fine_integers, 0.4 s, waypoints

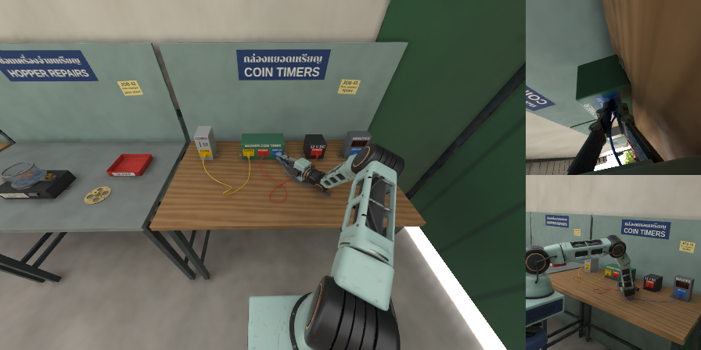R 759 23 46, 76 65 -4, -5 -1 -100, 11. Base. Camera 2 133 650, 71 -1 -70, -2 -100 0
75875,2340,4631,-14884,7151,-6447,1059,0,0,0

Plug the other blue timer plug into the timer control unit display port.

75763,2262,4631,-14790,7197,-6430,2580,0,0,0
